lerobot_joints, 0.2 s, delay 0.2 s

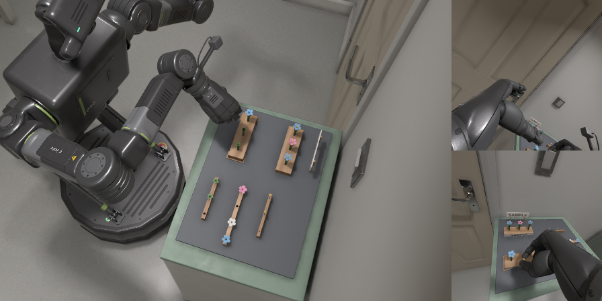R joints 122 3 -87 101 -108 87 -56, 449 144 133, 9 40 -91, 96 -28 -2, 0, tips 15 37 124, 16 55 125, 6 44 71, -10 41 63, -21 40 57. L joints 19 49 79 138 93 -89 84, 285 396 291, 69 -72 -9, -72 -67 -21, 96, tips 15 12 123, 21 -106 124, 4 -106 125, -13 -107 122, -28 -104 102. Torso joints 196. Base. Camera 745 -391 1240, -21 35 -92, 85 53 1
{"right_j1.pos": 121.8, "right_j2.pos": 3.3, "right_j3.pos": -86.7, "right_j4.pos": 101.0, "right_j5.pos": -108.1, "right_j6.pos": 86.9, "right_j7.pos": -55.7, "right_grip.pos": 0, "right_thumb_x.pos": 15.3, "right_thumb_y.pos": 36.8, "right_thumb_z.pos": 124.3, "right_index_x.pos": 16.3, "right_index_y.pos": 54.7, "right_index_z.pos": 125.0, "right_middle_x.pos": 6.2, "right_middle_y.pos": 43.6, "right_middle_z.pos": 71.0, "right_ring_x.pos": -10.0, "right_ring_y.pos": 40.7, "right_ring_z.pos": 63.2, "right_little_x.pos": -21.4, "right_little_y.pos": 39.9, "right_little_z.pos": 57.2, "left_j1.pos": 18.7, "left_j2.pos": 48.7, "left_j3.pos": 79.5, "left_j4.pos": 137.6, "left_j5.pos": 92.9, "left_j6.pos": -88.9, "left_j7.pos": 84.2, "left_grip.pos": 100, "left_thumb_x.pos": 15.0, "left_thumb_y.pos": 12.0, "left_thumb_z.pos": 123.1, "left_index_x.pos": 21.1, "left_index_y.pos": -105.6, "left_index_z.pos": 124.2, "left_middle_x.pos": 4.0, "left_middle_y.pos": -106.2, "left_middle_z.pos": 125.3, "left_ring_x.pos": -12.6, "left_ring_y.pos": -106.9, "left_ring_z.pos": 121.5, "left_little_x.pos": -28.2, "left_little_y.pos": -104.4, "left_little_z.pos": 102.2, "t1.pos": 195.7, "forward.pos": 0.0, "left.pos": 0.0, "turn_left.pos": 0.0}

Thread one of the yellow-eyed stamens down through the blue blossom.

{"right_j1.pos": 115.6, "right_j2.pos": 8.1, "right_j3.pos": -86.3, "right_j4.pos": 106.1, "right_j5.pos": -121.6, "right_j6.pos": 76.1, "right_j7.pos": -44.3, "right_grip.pos": 0, "right_thumb_x.pos": 15.4, "right_thumb_y.pos": 38.6, "right_thumb_z.pos": 123.9, "right_index_x.pos": 16.1, "right_index_y.pos": 53.4, "right_index_z.pos": 124.5, "right_middle_x.pos": 6.4, "right_middle_y.pos": 43.5, "right_middle_z.pos": 71.3, "right_ring_x.pos": -10.0, "right_ring_y.pos": 40.9, "right_ring_z.pos": 62.9, "right_little_x.pos": -21.0, "right_little_y.pos": 40.0, "right_little_z.pos": 57.2, "left_j1.pos": 18.7, "left_j2.pos": 48.7, "left_j3.pos": 79.5, "left_j4.pos": 137.6, "left_j5.pos": 92.8, "left_j6.pos": -88.9, "left_j7.pos": 84.2, "left_grip.pos": 100, "left_thumb_x.pos": 15.0, "left_thumb_y.pos": 11.9, "left_thumb_z.pos": 123.1, "left_index_x.pos": 21.1, "left_index_y.pos": -105.6, "left_index_z.pos": 124.2, "left_middle_x.pos": 4.0, "left_middle_y.pos": -106.2, "left_middle_z.pos": 125.3, "left_ring_x.pos": -12.6, "left_ring_y.pos": -106.9, "left_ring_z.pos": 121.5, "left_little_x.pos": -28.2, "left_little_y.pos": -104.3, "left_little_z.pos": 102.2, "t1.pos": 195.7, "forward.pos": 0.0, "left.pos": -0.1, "turn_left.pos": 0.0}
